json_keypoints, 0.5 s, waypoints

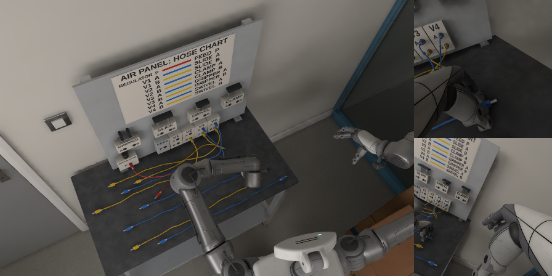R 455 -299 396, 16 24 -96, 94 27 23, 104, tips 9 -10 133, 25 112 135, 6 113 135, -11 113 131. L 598 0 2, 9 -32 -94, -95 -31 1, 0, tips 18 -40 121, 19 -61 121, 7 -49 68, -11 -46 60. Base. Camera -90 383 1598, 49 -11 -87, -17 -98 2
{"right": {"points": [435.8, -327.8, 511.1, 397.2, -315.2, 382.3, 513.1, -282.1, 410.2], "thumb": [8.8, -10.0, 133.1], "index": [24.8, 112.3, 134.9], "middle": [6.5, 112.7, 135.3], "ring": [-11.4, 113.1, 131.3]}, "left": {"points": [587.6, 38.0, 115.6, 588.8, -3.4, 2.5, 607.8, 2.7, 2.2], "thumb": [18.1, -40.1, 120.6], "index": [19.3, -61.3, 121.1], "middle": [7.1, -48.7, 68.1], "ring": [-11.1, -46.4, 60.5]}, "base": [0.0, 0.0, 0.000]}

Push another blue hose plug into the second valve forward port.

{"right": {"points": [436.3, -327.2, 511.0, 397.7, -314.7, 382.3, 513.6, -281.6, 410.2], "index": [24.9, 112.2, 134.9], "middle": [6.5, 112.7, 135.4], "ring": [-11.4, 113.1, 131.4]}, "left": {"points": [587.7, 52.3, 153.8, 590.8, 5.5, 42.9, 609.1, 13.5, 41.8], "thumb": [18.0, -42.7, 120.0], "index": [20.0, -59.5, 120.7], "middle": [7.1, -48.8, 66.9], "ring": [-11.1, -47.4, 58.5]}}
